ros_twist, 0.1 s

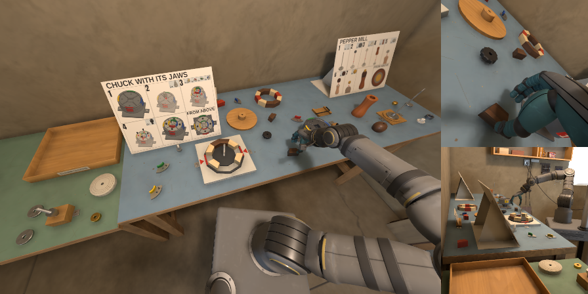R 425 -124 909, -1 1 -100, 99 11 0, 45, tips 13 11 105, 17 68 105, 4 68 105. Base. Camera 12 164 1430, 59 5 -81, 8 -100 0

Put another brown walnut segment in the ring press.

twist: {linear: {x: 0.000, y: 0.000, z: 0.000}, angular: {x: 0.00, y: 0.00, z: 0.00}}
gripper: {position: 0.045}
thumb: {thumb_x: 0.000, thumb_y: 0.000, thumb_z: 0.000}
index: {index_x: 0.000, index_y: 0.000, index_z: 0.000}
middle: {middle_x: 0.000, middle_y: 0.000, middle_z: 0.000}
cmd_vel: {linear: {x: 0.000, y: 0.000}, angular: {z: 0.00}}
